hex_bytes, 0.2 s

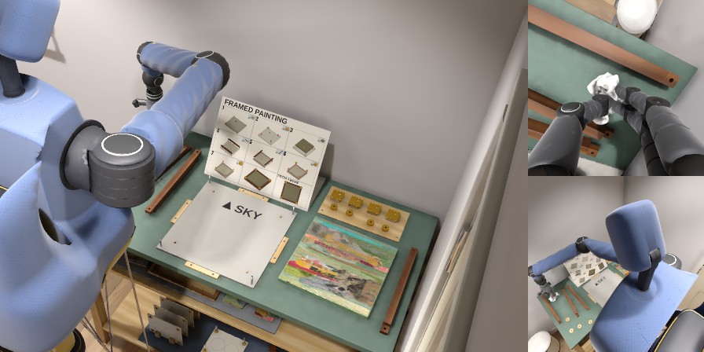R -337 1514 1770, 0 100 -1, 9 1 100, 0, tips 0 -10 177, 15 3 178, -15 4 178. Base. Camera 1571, 3 70 72, 100 -5 0

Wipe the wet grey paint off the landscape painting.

80F8068B1800800800FFF800800800800800800800800800800800800
